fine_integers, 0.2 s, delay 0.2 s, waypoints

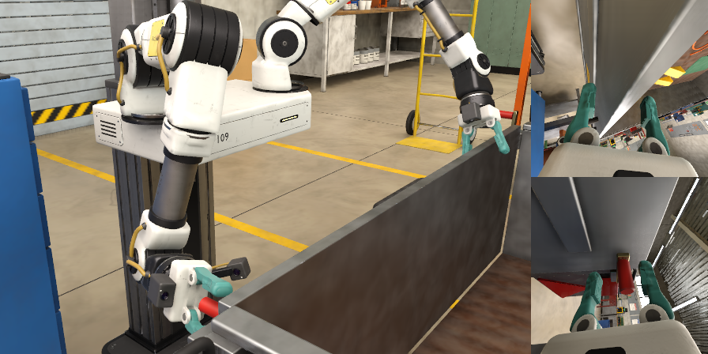R 444 -420 276, 94 -33 9, 0 28 96, 52. L 491 319 309, 41 -42 -81, 89 0 45, 63. Camera 823 -780 627, -61 72 -33, 77 64 0
44354,-41984,27581,11153,10412,7795,5179,49136,31857,30854,18640,16821,312,6266

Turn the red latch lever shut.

40884,-40968,27581,11152,10414,7815,7200,47181,34160,34854,18605,16581,541,7200
